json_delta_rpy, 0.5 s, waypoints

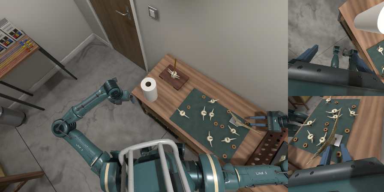R 330 -572 89, 14 73 -66, 98 -18 1, 30. L 418 214 252, 0 0 -100, 0 -100 0, 110. Base. Camera 146 -31 1032, 36 14 -92, 3 -99 -14

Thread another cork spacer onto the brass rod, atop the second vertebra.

{"right": {"position": {"x": -0.2, "y": -0.6, "z": -61.2}, "rotation": {"roll": -0.2, "pitch": 0.0, "yaw": -0.1}}, "base": {"forward": -0.1, "left": 0.2, "turn_left": 0.0}}
